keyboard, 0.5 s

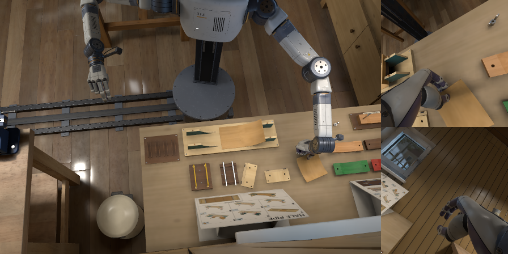R -330 1196 575, 19 62 -76, 15 -79 -60, 22, tips 15 28 124, 24 65 125, 6 65 125, -10 40 66, -22 39 59. L 581 1492 407, 18 89 -42, 35 -46 -82, 0, tips 15 -40 124, 23 -55 125, 7 -55 125, -10 -40 60, -21 -41 54. Base. Camera 1528, 1 94 35, 100 -1 0

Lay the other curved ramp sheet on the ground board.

L> a6 r34 w2 q1 ring 0 -1 -2 little 0 -1 -2
